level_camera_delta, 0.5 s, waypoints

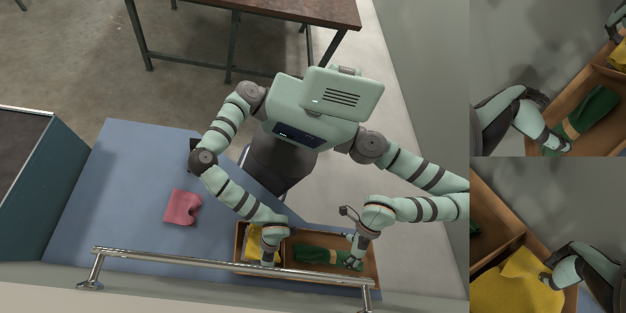R 197 820 0, 1 100 7, -12 7 -99, 0, tips 12 35 103, 17 47 105, 3 48 104. L 454 733 28, 0 100 0, 11 0 99, 74, tips 13 4 104, 18 -82 106, 4 -83 105. Base. Camera 875, 10 90 43, 99 -11 0

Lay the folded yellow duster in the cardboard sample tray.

R498516487483500502499t502508497i500492497m500498499 L499500500500501500499t500499500i500500500m500500500 B500500500
